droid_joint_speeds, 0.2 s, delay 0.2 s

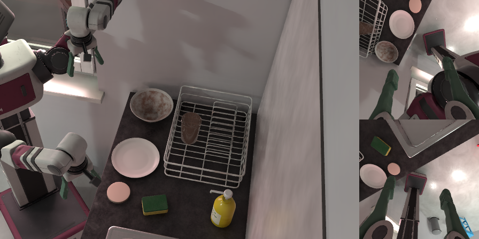R joints 95 -3 28 -160 115 -150, 526 57 341, 0 0 -100, 0 -100 0, 100. L joints 42 125 127 -37 103 -137, 182 266 465, 0 0 -100, 0 -100 0, 100. Torso joints 829. Camera 1255 -162 1594, -49 39 -78, 57 82 6

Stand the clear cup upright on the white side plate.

[0.00, 0.00, -0.01, 0.00, 0.00, 0.00, 0.00, -0.09, -0.11, -0.33, -0.32, -0.08, -0.07, 0.00, 0.000]
